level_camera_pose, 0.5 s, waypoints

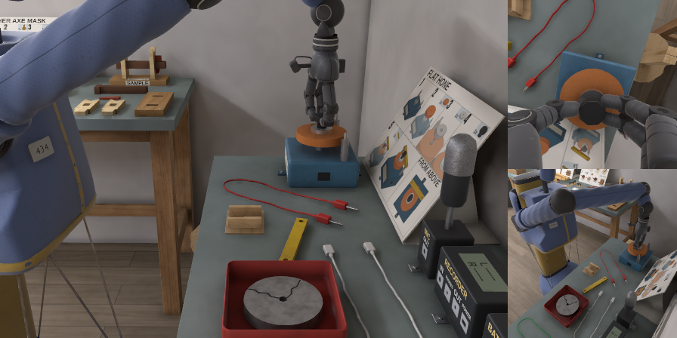R 167 397 1232, 0 100 0, -16 0 99, 30, tips 0 -29 159, 15 22 160, -15 25 161. Base. Camera 538, 0 39 92, 100 0 0
R542599558500600500484500599030t500500500i500500500m500500500 B500500500

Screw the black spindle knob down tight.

R543599558500600500565500576015t500515492i500488494m500483492
